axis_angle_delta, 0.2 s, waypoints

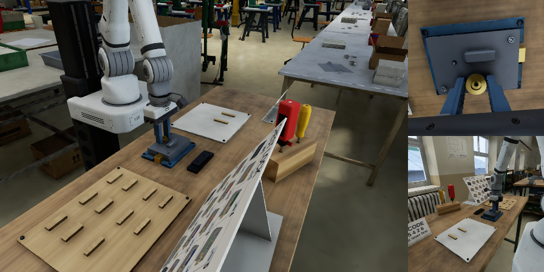R 382 -150 42, 1 0 -100, -1 -100 0, 30. Base. Camera 843 -729 490, -40 75 -52, 87 48 2

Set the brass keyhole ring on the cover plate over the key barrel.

position: 0.0 0.0 0.0; rotation: 0.34 0.28 0.90 0.1; gripper: 4.1
